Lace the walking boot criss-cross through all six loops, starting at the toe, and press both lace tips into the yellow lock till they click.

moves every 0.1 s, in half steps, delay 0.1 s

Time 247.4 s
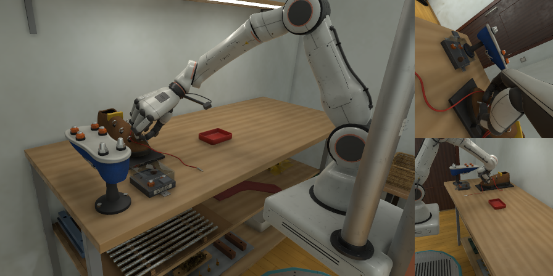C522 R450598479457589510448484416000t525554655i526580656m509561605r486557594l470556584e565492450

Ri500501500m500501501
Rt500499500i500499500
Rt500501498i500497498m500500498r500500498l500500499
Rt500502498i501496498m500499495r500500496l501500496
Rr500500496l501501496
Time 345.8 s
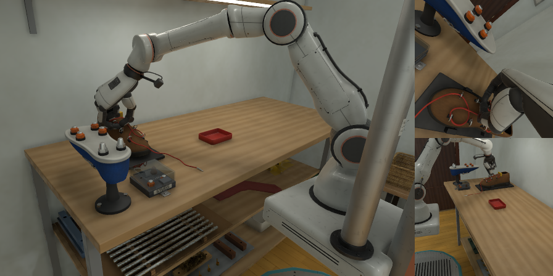C522 R428589483497592539415518451000t524556656i526576658m509562595r486559585l470557577e551499443

R502494496
R503494494
R505496493
R505498493t500504498m500500501r500499501
R506500495
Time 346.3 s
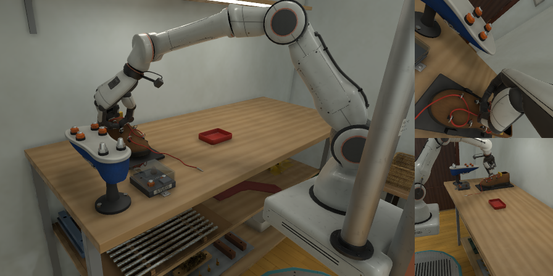C522 R428589482497592539415518451000t524556656i526576658m510562596r486559585l470557577e551498442

R507500496
hold
hold
hold
R501496501
R498494504
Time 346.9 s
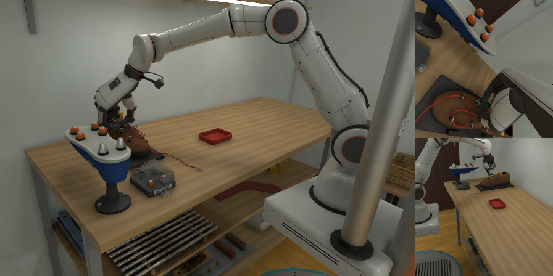C522 R429589482497592539415518451000t524556656i526576658m510562596r486558586l470557577e551498442

R494492508
R492490512
R493486520499502501500
R496480525496504504500
R494476532487506506500
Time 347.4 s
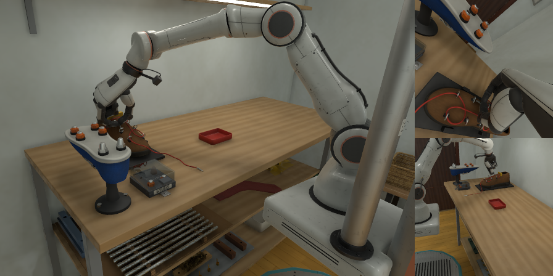C522 R427586486497593537414516452000t524556656i526576658m510562596r486558586l470557577e550500444

R490476539478512506500
R481478533469524504500
R473480521462536502500
R469486504464548503500
R468492489473558503500
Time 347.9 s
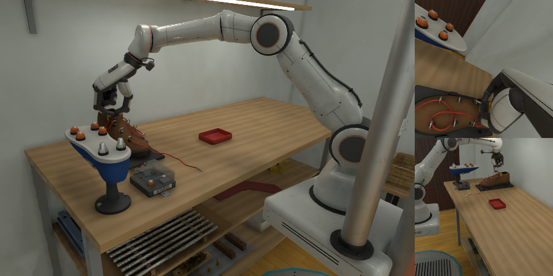C522 R420582492500599510403503475000t524556656i526576658m510562596r486558586l470557577e544507452

R467496476484560503500i501494497
R467498470491556502500t500505498i501494496m500500499r500501499
R467502470497552503500i501493496r499501498l500500499
R467504470500552503500m500500497r499501497l500500498
R469506469501550501500l500501498
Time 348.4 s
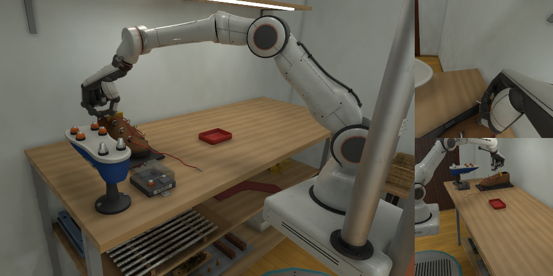C522 R411583484501600499404501528000t523556656i526576658m510562595r486559584l469558576e541507445

R467512470503550500500m500501497r500501498
R467520470504550502500r500501498l501501499
R469530474504542502500
R473540482506532500500
R476550489504524499500
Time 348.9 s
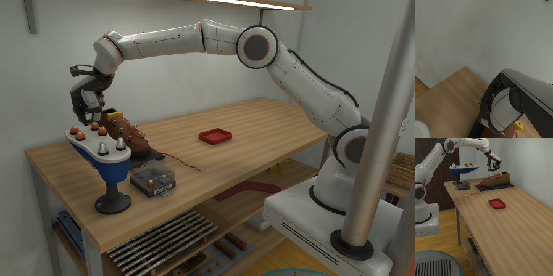C522 R402590478500600499424501565000t523556656i526576658m510563592r486560582l469559574e532516438

R479556489503520500500
R481556491503518500500
R482552492501518501500
R483550494500516500500
R485548492500512500500
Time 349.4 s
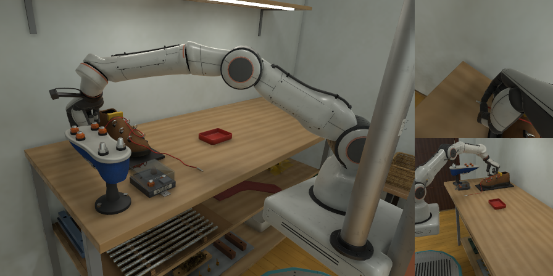C522 R396605476500600500437501577000t523556656i526576658m510563592r486560582l469559574e523529436

R488540492
R492532491501502501500
R489522491t500504498i501495497m499500501r500500501l500499501
R486512488m499499502r500499502l501499502
R486506488m500499503r500499503
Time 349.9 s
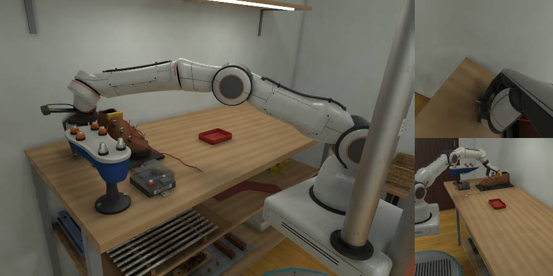C522 R392614473500600500439500579000t523556656i526576658m509563593r486559584l470558576e519538435

R488502487m500499503l501499502
R493502490
R496502493
hold
hold
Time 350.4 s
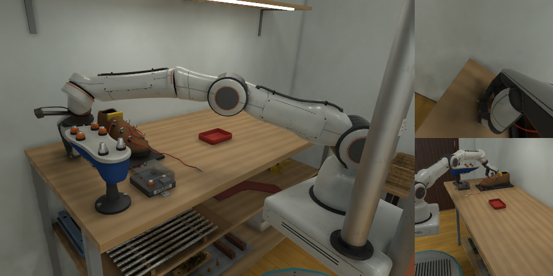C522 R390614471500600500439500579000t523556655i526576658m509562595r486559585l470557577e517544434

hold
R503502500
R503504500
Ri501494497
Rt501505498
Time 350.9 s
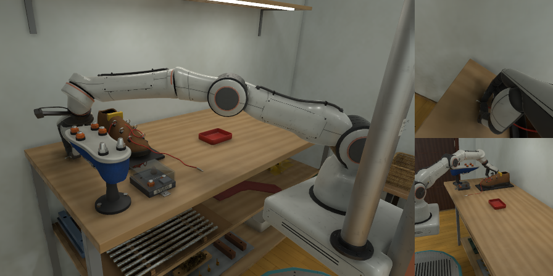C522 R390614471500600500439500579000t523556655i526576658m509563594r486559584l469558576e517544434

Rm500501499r500500499l500501499
Rt501506498i501493496m500501498r500501498l500501498
Rt501504498i501495497
Rt500501499i500498499m500500501r500500501l500499500
Rt500499500i500501500m500499502l500499502
R504504499t500499500i500502500
Rt500498500i500503500
Rt500497500i499504501l501500500
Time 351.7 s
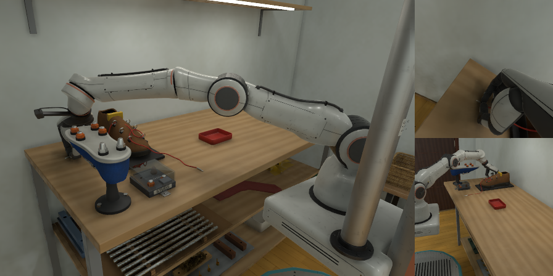C522 R390615472500600500439500579000t523554655i527576656m509562595r486559585l469557577e517543434

Rt501495500i499507501m500500502r500499501l501500501
Rt501495500i498508501m500499504r500500503l501500502
R503500500t502496500i499507501m500500507r500500504l500500504
Rm500500507r500500504
Rm500500503l500500502
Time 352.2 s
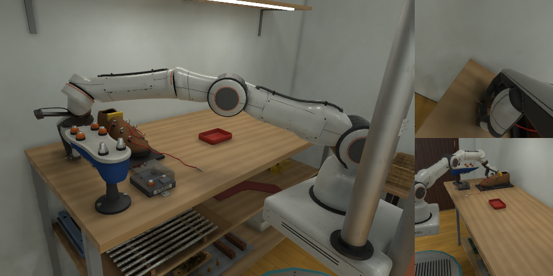C522 R390615471500600500439500579002t525549655i526583656m509561603r486559589l469557581e517544434

Rt500503500i500501501m499501503r500498504l501499503
Rt500506499i500498500m500501499r500499501l501499501
Rt500506498i500497499m500500495r500500496l501500497
Rm500500495r500500496
Rm500500495r500500496l501501496
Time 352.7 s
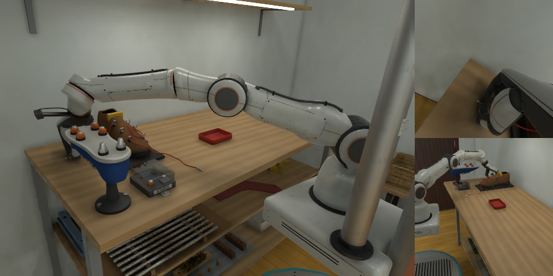C522 R390615471500600500439500579000t525554653i526581655m509562600r486558589l470556580e517544434

R507500502t500497502i500501502m500499505r500499504l500498504
R513500505i499502502m500499505r500498504l500499506
R515500508i499503503r500500503
R514502509t499498501m500501502r500501502
Rm500501502
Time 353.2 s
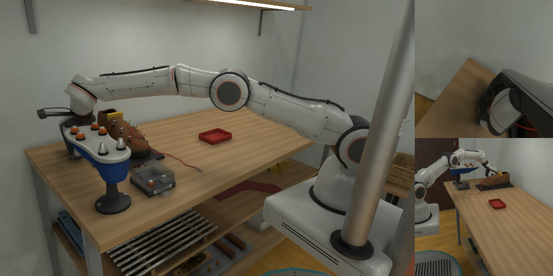C522 R392615473500600500439500579000t525552655i526581656m509561604r486557592l470556585e519539435

hold
Ri499503502
hold
Ri499503503
R504500502
R504498502t500503500i500499502
Rt500505500i500496501
Rt500505500i500495500
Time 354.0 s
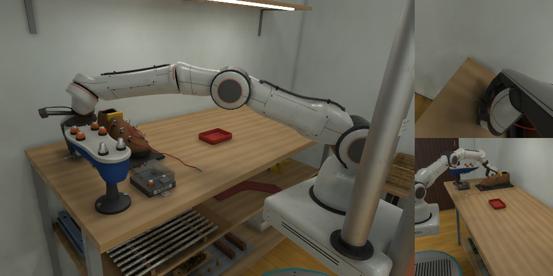C522 R392615473500600500439500579000t524555655i526579657m509561605r486557593l470556585e519539435

Rt500504500i501494500
R504500499t500504500i501495500
Rt500504499i501495499
R504498499t500501499i500498499
R503488497t500504498i500496498m500500498r499500498l501500497
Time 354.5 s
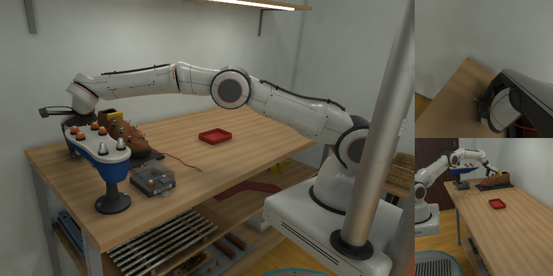C522 R392615473500600500439500579000t524557656i527575657m509561605r486557593l470556585e519539435

R503474497t501505497m500499495r500500496l501500496
R501462499t501504498r500500496
R503464500i501497499m500500495r500500496l500500496
R503478500t500503498r500501497l500501497
Rm500501497
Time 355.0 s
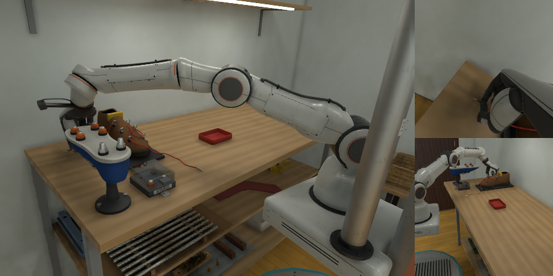C522 R392608473500600500439500579000t524557656i527574657m510561598r486557587l470556579e519538435

Rr499502499l500501499
hold
hold
hold
hold
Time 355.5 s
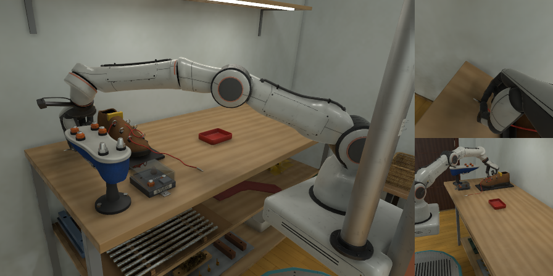C522 R392608473500600500439500579000t524557655i527574657m510562597r486559586l469557578e519538435

hold
hold
hold
R508486500500498500500
R515470502500496500500
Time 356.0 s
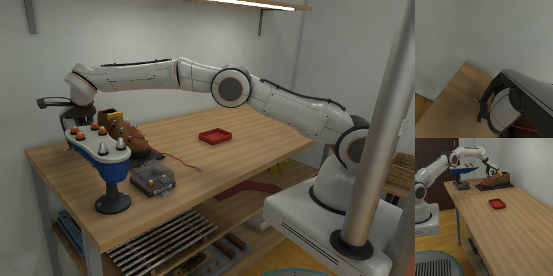C522 R392607473500600500438500579000t524557655i527574657m510562597r486559586l469557578e520537435

R521446505500492500500
R529434508500486500500
R536428513500474500500
R540434518500464500500
R541446522500456500500t500504498i500497498r500500499
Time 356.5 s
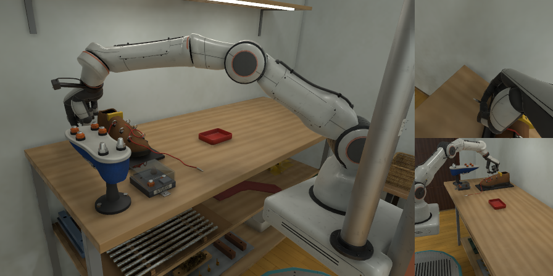C522 R400592476500600501424500565000t524557655i527574657m510562597r486559586l469557578e530518437

R543456526499448499500m500500499l501500499
R541466525499446499500t500505498i500496498m500501498r500501498l501500498
R538472525500446500500t501505497m500501497r500501497l501501497
R536476524500448500500i501496498m500501497r500501497
R534482526501446501500l500501498
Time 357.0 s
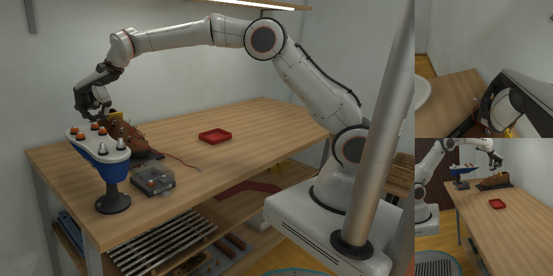C522 R410583483501600503402500521000t524557655i526574657m510563593r486559583l470558575e541508445

R536490524503446500500m499500498
R538492527506444500500r500501499
R541494530511440498500
R543498526516444497500
R540504518523452495500
